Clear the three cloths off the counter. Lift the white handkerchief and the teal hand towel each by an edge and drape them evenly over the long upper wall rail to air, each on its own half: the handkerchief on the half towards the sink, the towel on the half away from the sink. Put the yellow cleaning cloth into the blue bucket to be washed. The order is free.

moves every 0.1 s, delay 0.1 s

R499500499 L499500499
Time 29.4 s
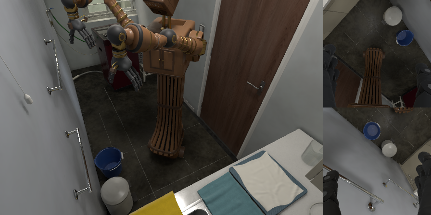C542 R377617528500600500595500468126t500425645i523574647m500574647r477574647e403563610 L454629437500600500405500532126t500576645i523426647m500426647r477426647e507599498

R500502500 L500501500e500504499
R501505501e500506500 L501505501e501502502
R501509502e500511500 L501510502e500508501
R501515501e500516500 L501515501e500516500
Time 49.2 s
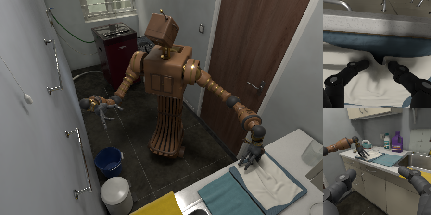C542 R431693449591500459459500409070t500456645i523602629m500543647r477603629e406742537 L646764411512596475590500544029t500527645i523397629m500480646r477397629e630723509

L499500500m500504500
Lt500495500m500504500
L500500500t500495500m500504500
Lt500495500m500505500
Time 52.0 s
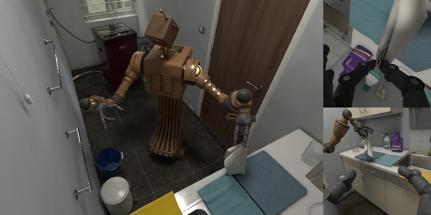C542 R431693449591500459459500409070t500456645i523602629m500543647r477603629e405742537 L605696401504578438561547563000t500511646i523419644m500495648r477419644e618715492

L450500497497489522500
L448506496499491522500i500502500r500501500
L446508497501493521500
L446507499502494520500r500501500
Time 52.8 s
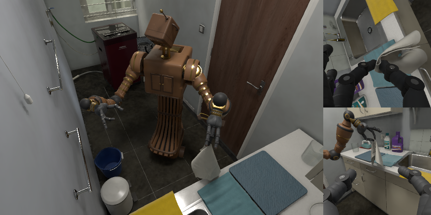C542 R432693449591500459459500409070t500456645i523602629m500543647r477603629e406742537 L558699401472572436507568573000t500511646i523423645m500495648r477423645e595727483

R499500499 L444503505505499517500
L445502508505499517500
L447500511506500517500
L448497513507501517500
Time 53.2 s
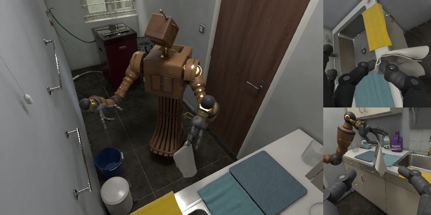C542 R431693449591500459459500409070t500456645i523602629m500543647r477603629e405742537 L532701403454567441489561579000t500511646i523423645m500495648r477423645e579733480

L449496515507501516500
L449496516507502515500
L449495517508502515500
L450492519509502515500
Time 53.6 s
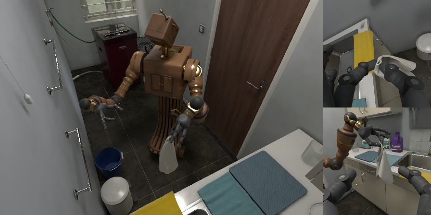C542 R431693449591500459459500409070t500456645i523602629m500543647r477603629e405742537 L508699410438560450477547585000t500511646i523423645m500495648r477423645e564737480

L451490521509503515500
L452489523509503515500
L453488524510504514500
L454487526510504514500
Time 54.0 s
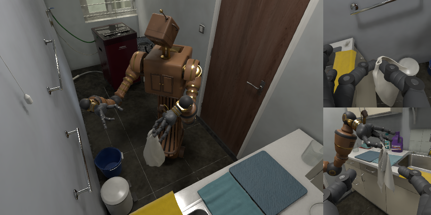C542 R431693449591500459459500409070t500456645i523602629m500543647r477603629e406742537 L486695420423551461472529592000t500511646i523423645m500495648r477423645e548739483

L456485527510504514500
L458484528510505513500
L465485525509505511500
L474488520507503508500
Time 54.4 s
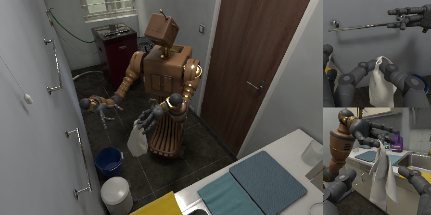C542 R431693449591500459459500409070t500456645i523602629m500543647r477603629e406742537 L466688432412539473475508596000t500511646i523423645m500495648r477423645e532739488

L483492513505502505500
L491495508503502503500
L496497504501501502500
hold
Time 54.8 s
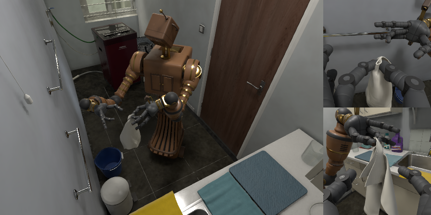C542 R431693449591500459459500409070t500456645i523602629m500543647r477603629e406742537 L459685437409535479477500597000t500511646i523423645m500495648r477423645e525739491

hold
hold
hold
hold
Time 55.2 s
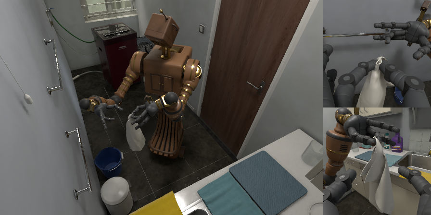C542 R431693449591500459459500409070t500456645i523602629m500543647r477603629e406742537 L459685437408534479477500597000t500511646i523423645m500495648r477423645e525739491

hold
hold
hold
hold
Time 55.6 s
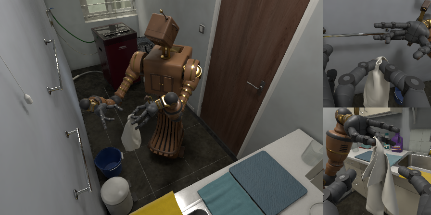C542 R431693449591500459459500409070t500456645i523602629m500543647r477603629e405742537 L459685437408534479477500597000t500511646i523423645m500495648r477423645e525739491

hold
hold
hold
hold
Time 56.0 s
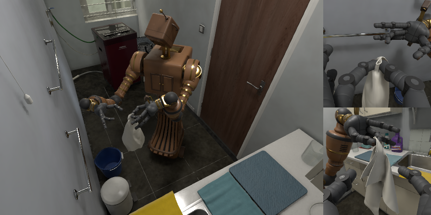C542 R431693449591500459459500409070t500456645i523602629m500543647r477603629e405742537 L459685437408534479477500597000t500511646i523423645m500495648r477423645e525739492

hold
hold
hold
hold
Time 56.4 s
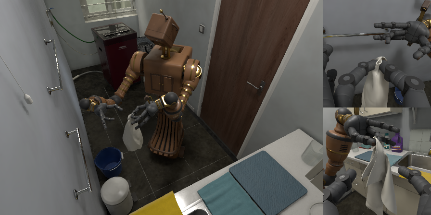C542 R431693449591500459459500409070t500456645i523602629m500543647r477603629e405742537 L459685437408534479477500597000t500511646i523423645m500495648r477423645e525739491

hold
hold
hold
hold
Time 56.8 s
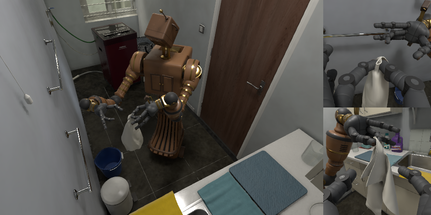C542 R431693449591500459459500409070t500456645i523602629m500543647r477603629e405742537 L459685437408534479477500597000t500511646i523423645m500495648r477423645e525739491

hold
hold
hold
hold
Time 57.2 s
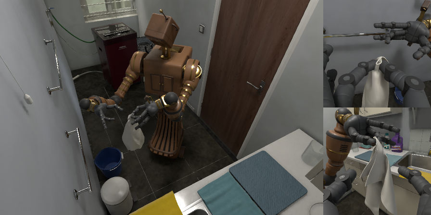C542 R431693449591500459459500409070t500456645i523602629m500543647r477603629e405742537 L459685437408534479477500597000t500511646i523423645m500495648r477423645e525739491

hold
hold
R520499492
R539499482
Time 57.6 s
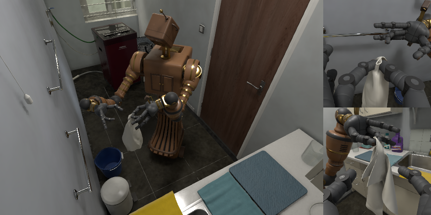C542 R432693448591500459459500409070t500456645i523603629m500543647r477603629e406742537 L459685438409534478477500597000t500511646i523423645m500495648r477423645e525739492

R545499478
R542499479
R534499484
R524499491
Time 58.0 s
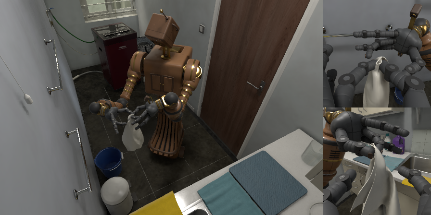C542 R451693439591500460460500409070t500456645i523602629m500543647r477603629e420743529 L459685437408534479477500597000t500511646i523423645m500495648r477423645e525739492

R513499496
R505499499 L501500501
L501500500
hold
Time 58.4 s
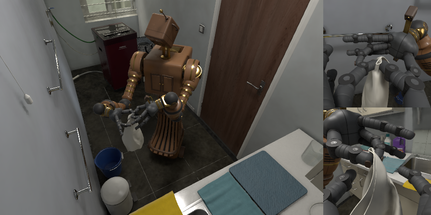C542 R456692437591500459459500409070t500456645i523602629m500543647r477603629e426743527 L459685437408534479477500597000t500511646i523423645m500495648r477423645e525739491

hold
hold
hold
R500499501
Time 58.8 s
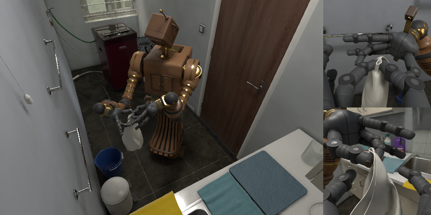C542 R456692437591500459459500409070t500456645i523602629m500543647r477603629e426743527 L459685437408534479477500597000t500511646i523423645m500495648r477423645e525739491

hold
hold
hold
Rt500505500m500495500
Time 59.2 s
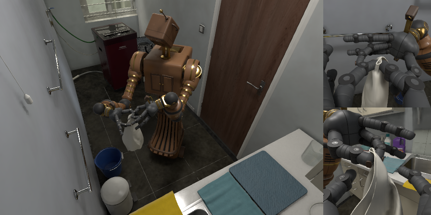C542 R456692437591500459459500409070t500456645i523602629m500543647r477603629e426743527 L459685437408534479477500597000t500511646i523423645m500495648r477423645e525739491

hold
Rt500505500m500495500
Rt500505500m500495500
Rt500505500m500495500
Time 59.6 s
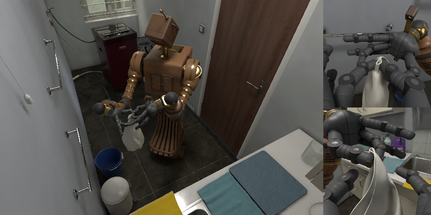C542 R456692437591500459459500409061t500460645i523602629m500538647r477603629e426743527 L459685437408534479477500597000t500511646i523423645m500495648r477423645e525739491

Rt500505500m500495500
Rt500505500m500495500
Rt500505500m500495500
Rt500505500m500495500
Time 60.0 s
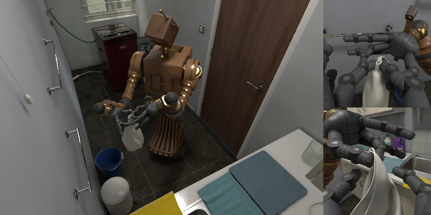C542 R456692437591500459459500409050t500465645i523602629m500533647r477603629e425743527 L459685437408534479477500597000t500511646i523423645m500495648r477423645e525739491

Rt500505500m500495500
R500499501t500505500m500495500 L500499501
R501500499t500505500m500495500 L501500499
Rt500505500m500495500
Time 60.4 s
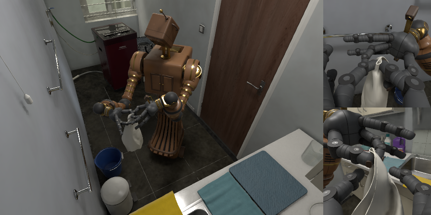C542 R456692438591500459459500409039t500470645i523602629m500527647r477603629e425743527 L459685438408534479477500597000t500511646i523423645m500495648r477423645e525739492

Rt500505500m500495500
Rt500505500m500495500
Rt500505500m500495500 L500499501
Rt500505500m500495500 L499499501
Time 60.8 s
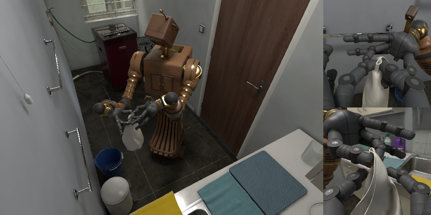C542 R456692437591500459459500409028t500475645i523602629m500521647r477603629e426743527 L459685437408534478477500597000t500511646i523423645m500495648r477423645e525739491

Rt500505500m500495500
Rt500505500m500495500
Rt500505500m500495500
Rt500505500m500495500
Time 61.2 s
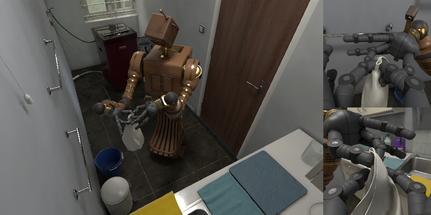C542 R456692437591500459459500409017t500481645i523602629m500515647r477603629e426743527 L459685437408534478477500597000t500511646i523423645m500495648r477423645e525739491

Rt500505500m500495500
Rt500505500m500495500
Rt500505500m500495500
Rt500505500m500495500
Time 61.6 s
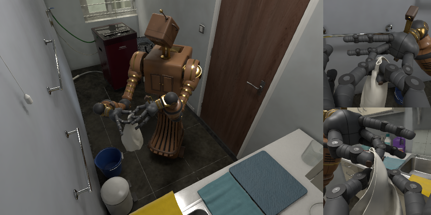C542 R456692437591500459459500409006t500486645i523602629m500510647r477603629e426743527 L459685437408534478477500597000t500511646i523423645m500495648r477423645e525739491

Rt500505500m500495500
Rt500505500m500494500
Rt500505500m500494500
Rt500507499m500493499
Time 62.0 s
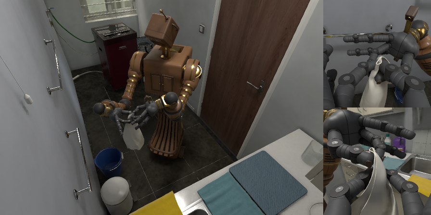C542 R456692437591500459459500409000t500489646i523602629m500507648r477603629e425743527 L459685437408534479477500597000t500511646i523423645m500495648r477423645e525739491

Rt500507497m500489495
Rt500516492i500496503m500476487r500496503
Rt500524487i500494505m500465478r500494505
R500500500t500526485i500494505m500463475r500494505 L500500500
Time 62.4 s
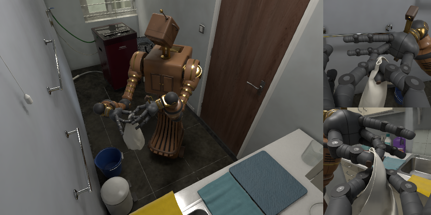C542 R456692437591500460460500409000t500489646i523600631m500506648r477600631e426743527 L460685437409534478477500597000t500511646i523423645m500495648r477423645e525739492

R498500500t500526486i500494505r500494505 L499500499
Ri500494505r500494505 L499500500
Ri500493505r500493505
Ri500493504r500493504
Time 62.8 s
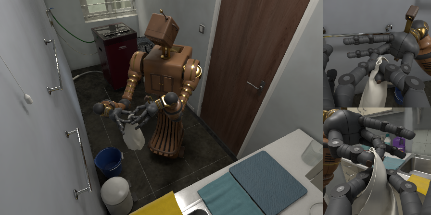C542 R456692437591500459459500409000t500490646i523594637m500506648r477594637e425743527 L459685437408534479477500597000t500511646i523423645m500495648r477423645e525739491

hold
R501500500i500495503r500495503
Ri500493504r500493504
Ri500493504r500493504
